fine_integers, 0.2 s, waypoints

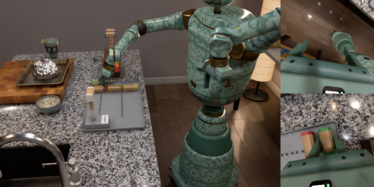R 619 -277 23, 47 -14 -87, -28 -96 1, 42. L 297 402 273, 0 0 -100, 0 -100 0, 110. Base. Camera 869 1189 837, -28 -81 -52, -94 34 -2
61875,-27684,2252,29352,-4091,7714,4159,29692,40218,27299,-31412,7,39,11000,0,0,0

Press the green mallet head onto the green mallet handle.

61811,-27703,2291,29328,-4103,7837,159,29682,40195,27301,-31414,7,43,11000,2,-7,1
